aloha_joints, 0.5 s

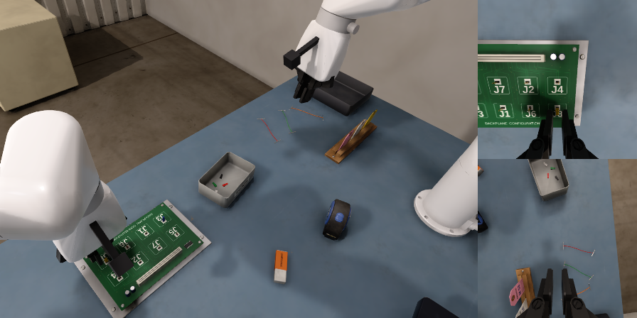R joints 23 -13 -22 142 9 47 -80, 454 -290 166, 6 20 -98, 97 -25 1, 12. L joints 126 -50 -108 120 -59 58 -135, 538 233 50, 0 0 -100, 10 100 0, 13. Camera 224 317 572, 37 -58 -72, -79 -61 9
[2.207, -0.868, -1.891, 2.093, -1.029, 1.013, -2.358, 0.14, 0.394, -0.220, -0.376, 2.472, 0.162, 0.819, -1.404, 0.14]

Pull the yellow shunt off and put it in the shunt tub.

[2.208, -0.870, -1.893, 2.095, -1.031, 1.011, -2.357, 0.01, 0.394, -0.220, -0.376, 2.472, 0.162, 0.820, -1.405, 0.14]
